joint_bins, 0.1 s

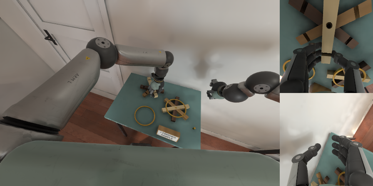R joints 116 83 -125 133 -65 -47 -54, 506 -440 162, 64 -30 -71, -77 -20 -61, 30, tips 0 -25 145, 23 23 146, 0 23 147, -23 23 147. L joints 95 -10 -113 66 -70 13 -86, 535 -94 51, 0 2 -100, 28 -96 -1, 20, tips 0 20 144, 23 -18 146, 0 -18 146, -23 -18 146. Torso joints 760. Base. Camera 127 1 636, 57 3 -82, 5 -100 0

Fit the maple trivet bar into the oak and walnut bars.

128 128 128 128 128 128 128 61 128 128 128 128 128 128 128 128 128 128 128 128 127 126 127 126 128 128 127 11 128 128 128 128 128 128 128 128 128 128 128 128 128 128 128 128
